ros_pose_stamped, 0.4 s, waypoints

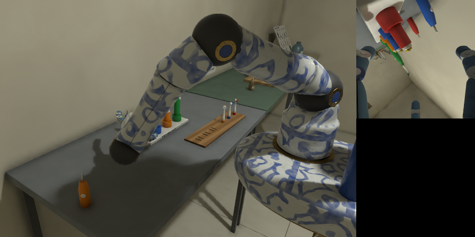R 536 112 922, 47 -88 -8, 46 17 87, 142, tips 0 -80 147, 70 40 147, -70 40 147. Base. Camera 41 739 1274, 46 -79 -41, -86 -51 4
pose: {position: {x: 0.5359, y: 0.1121, z: 0.9222}, orientation: {x: 0.645, y: 0.352, z: -0.006, w: 0.678}}
gripper: {position: 0.1421}
thumb: {thumb_x: 0.0000, thumb_y: -0.0802, thumb_z: 0.1469}
index: {index_x: 0.0699, index_y: 0.0400, index_z: 0.1467}
middle: {middle_x: -0.0699, middle_y: 0.0405, middle_z: 0.1466}
base: {forward: 0.0000, left: 0.0000, turn_left: 0.000}

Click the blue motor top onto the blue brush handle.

pose: {position: {x: 0.5582, y: 0.1021, z: 0.9363}, orientation: {x: 0.783, y: 0.366, z: -0.017, w: 0.502}}
gripper: {position: 0.1097}
thumb: {thumb_x: 0.0000, thumb_y: -0.0641, thumb_z: 0.1468}
index: {index_x: 0.0520, index_y: 0.0297, index_z: 0.1469}
middle: {middle_x: -0.0520, middle_y: 0.0299, middle_z: 0.1468}
